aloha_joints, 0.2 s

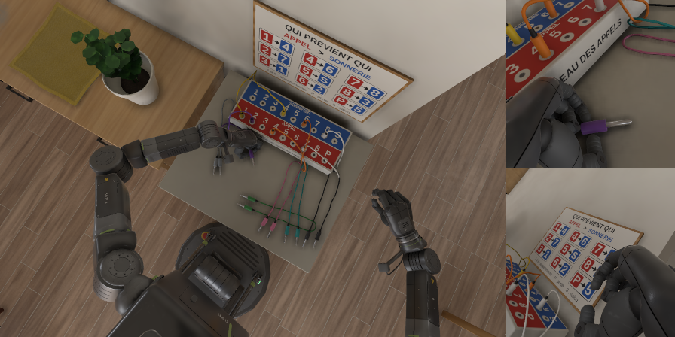R joints 98 46 -123 69 38 52 56, 611 -172 197, 34 72 -60, 25 55 80, 10, tips 17 29 106, 18 65 108, 6 43 74, -10 41 66, -21 39 60. L joints 49 55 -59 93 80 -44 10, 506 216 -4, -14 -33 -93, -92 38 0, 8, tips 18 -30 106, 18 -63 107, 6 -44 74, -10 -40 66, -21 -39 60. Torso joints 271. Base. Camera 339 71 1050, 12 10 -99, 64 -77 0
[0.850, 0.955, -1.037, 1.618, 1.405, -0.763, 0.176, 0.08, 0.018, -0.030, 0.106, 0.018, -0.063, 0.107, 0.006, -0.044, 0.074, -0.010, -0.040, 0.066, -0.021, -0.039, 0.060, 1.717, 0.800, -2.152, 1.205, 0.656, 0.906, 0.974, 0.11, 0.017, 0.029, 0.106, 0.018, 0.065, 0.108, 0.006, 0.043, 0.074, -0.010, 0.041, 0.066, -0.021, 0.039, 0.060, 0.271, 0.000, 0.000, 0.000]

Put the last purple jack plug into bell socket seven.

[0.846, 0.951, -1.041, 1.614, 1.401, -0.761, 0.175, 0.04, 0.018, -0.034, 0.107, 0.018, -0.059, 0.107, 0.006, -0.044, 0.075, -0.010, -0.040, 0.065, -0.021, -0.039, 0.059, 1.717, 0.799, -2.152, 1.205, 0.656, 0.906, 0.975, 0.11, 0.017, 0.029, 0.106, 0.017, 0.065, 0.108, 0.006, 0.043, 0.074, -0.010, 0.041, 0.065, -0.022, 0.039, 0.059, 0.271, 0.000, 0.000, 0.000]
